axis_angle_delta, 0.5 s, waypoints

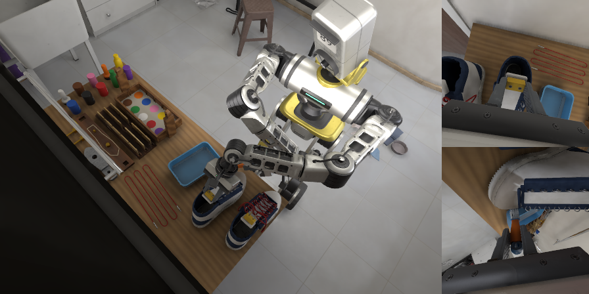R 364 -68 895, 30 -71 -64, 91 0 42, 21. L 564 -93 962, 45 -5 -89, -12 -99 0, 35. Base. Camera 820 93 1859, -41 -27 -87, -62 78 5

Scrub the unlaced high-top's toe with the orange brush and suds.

right position: -0.4 0.9 1.0; rotation: 0.56 0.28 0.78 0.6; gripper: 0.0
left position: 0.0 0.0 0.0; rotation: 0.28 0.73 0.63 0.2; gripper: 0.0
base: 0.0 0.0 0.0
